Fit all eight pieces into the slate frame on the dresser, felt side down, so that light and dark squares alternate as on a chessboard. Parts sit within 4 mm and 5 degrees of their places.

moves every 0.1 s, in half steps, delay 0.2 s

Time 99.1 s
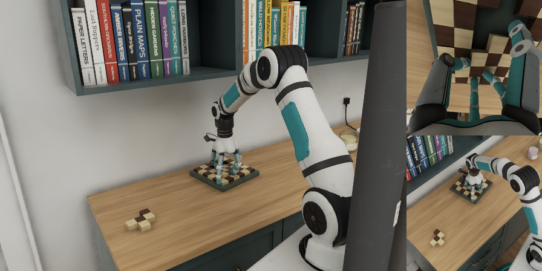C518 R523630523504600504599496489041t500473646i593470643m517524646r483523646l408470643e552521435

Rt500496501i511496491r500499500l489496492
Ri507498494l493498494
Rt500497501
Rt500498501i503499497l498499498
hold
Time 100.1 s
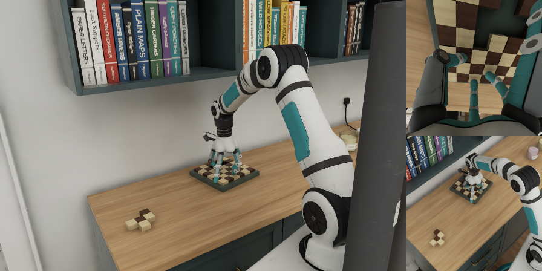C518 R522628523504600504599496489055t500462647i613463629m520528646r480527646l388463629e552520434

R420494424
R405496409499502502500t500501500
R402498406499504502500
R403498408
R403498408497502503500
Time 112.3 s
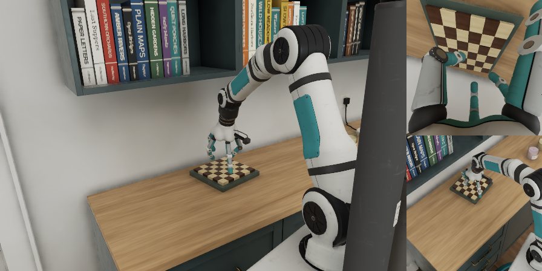C518 R519610522485592537402482505065t500460646i613464629m524533647r476533647l388463629e562506410

R525460446530500513500
R520464451526500512500
R517472462519500509500
R512480474514500507500
R508488485509500504500
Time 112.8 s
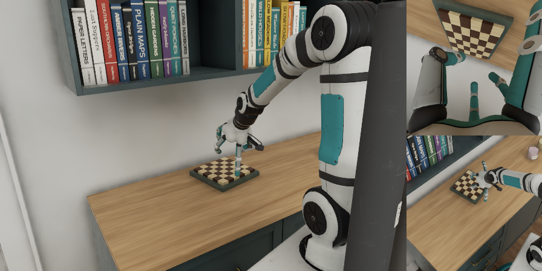C518 R525599508475575561405470498065t500460646i613464629m524533647r476533647l388463629e571501385

hold
hold
hold
hold
hold
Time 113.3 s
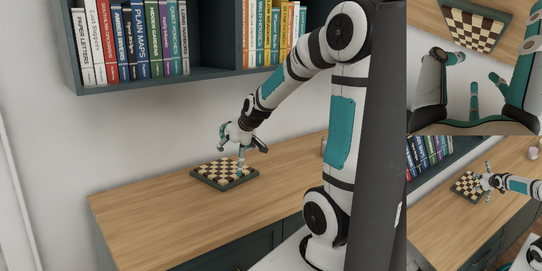C518 R526596506473571565406467497065t500460646i613464629m524533647r476533647l388463629e572501382

hold
R502500501
hold
hold
hold
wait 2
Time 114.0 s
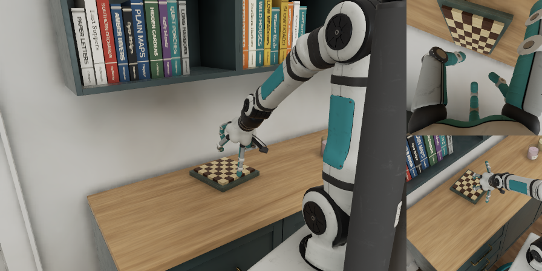C518 R526597506473571565406467497065t500460646i613464629m524533647r476533647l388463629e572501382

hold
hold
hold
hold
hold
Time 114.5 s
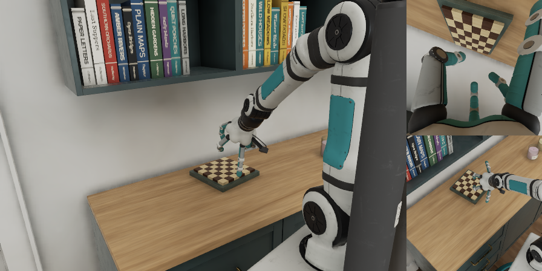C518 R526597506473571565406467497065t500460646i613464629m524533647r476533647l388463629e572501382

done
